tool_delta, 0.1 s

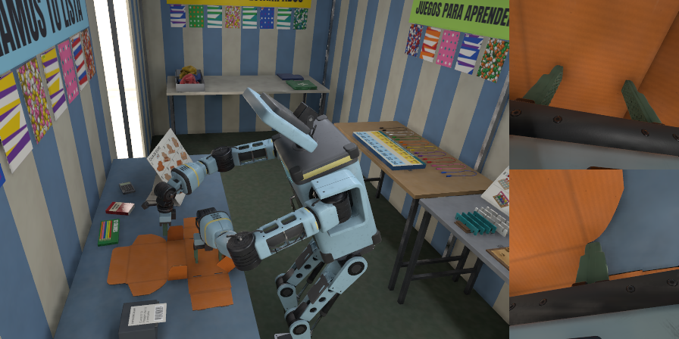R -358 993 1287, -7 100 -1, -22 0 97, 0. L -154 1027 1163, 0 100 0, 98 0 21, 86. Base. Camera 1041, 2 46 89, 100 -4 0

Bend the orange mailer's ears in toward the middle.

R489501484500501500500 L499502515499500501501 B500500500
